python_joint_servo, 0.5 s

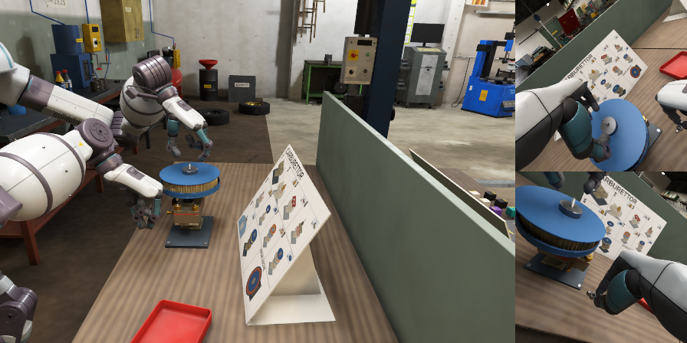R joints 82 46 -74 126 35 -93 82, 625 -111 99, -1 1 -100, 99 -16 -1, 0, tips 22 44 153, 26 64 155, 9 55 82. L joints 74 27 -41 112 41 -96 32, 719 34 231, 1 0 -100, -93 36 -1, 36, tips 23 -20 141, 23 -97 143, 8 -54 93. Torso joints 496. Base. Camera 867 -919 578, 5 93 -38, 100 -4 3
right.servo_j([1.430, 0.805, -1.287, 2.204, 0.607, -1.619, 1.429])
right.gripper.move(0.000)
right.move_thumb(0.022, 0.044, 0.153)
right.move_index(0.026, 0.064, 0.155)
right.move_middle(0.009, 0.055, 0.082)
left.servo_j([1.290, 0.469, -0.719, 1.961, 0.718, -1.672, 0.563])
left.gripper.move(0.036)
left.move_thumb(0.023, -0.020, 0.141)
left.move_index(0.023, -0.097, 0.143)
left.move_middle(0.008, -0.054, 0.093)
torso.move(0.496)
base.move(0.000, 0.000, 0.000)

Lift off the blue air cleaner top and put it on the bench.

right.servo_j([1.329, 0.802, -1.351, 2.158, 0.470, -1.576, 1.511])
right.move_thumb(0.022, 0.049, 0.151)
right.move_index(0.026, 0.059, 0.153)
right.move_middle(0.009, 0.054, 0.082)
left.servo_j([1.245, 0.473, -0.740, 1.958, 0.680, -1.620, 0.563])
left.move_thumb(0.023, -0.019, 0.141)
left.move_middle(0.008, -0.055, 0.093)
torso.move(0.497)
